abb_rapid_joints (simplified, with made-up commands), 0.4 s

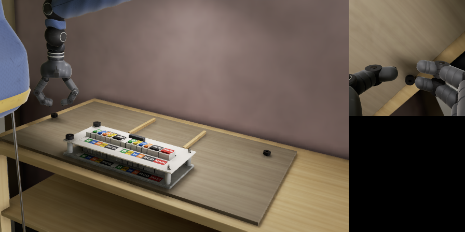R joints 87 4 -109 90 -71 -2 51, 689 157 84, -1 0 -100, -57 82 0, 29, tips 0 -26 159, 15 25 160, -15 25 160. Torso joints 866. Base. Camera -533 -772 598, 89 32 -33, 37 -93 8
MoveAbsJ [87.5,4.2,-108.7,90.3,-71.5,-2.3,51.3], v10, fine, tool0;
g_MoveTo 28.6;
Set_thumb [0.0,-26.2,158.5];
Set_index [15.2,24.9,159.7];
Set_middle [-15.2,24.8,159.9];
Set_torso [865.7];
Set_base [0.0,0.0,0.0];

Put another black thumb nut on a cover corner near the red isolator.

MoveAbsJ [83.3,-0.5,-108.2,78.6,-71.1,-3.1,63.5], v200, fine, tool0;
g_MoveTo 28.8;
Set_thumb [0.0,-26.7,158.3];
Set_index [15.2,25.7,159.5];
Set_middle [-15.2,25.1,159.8];
Set_torso [870.1];
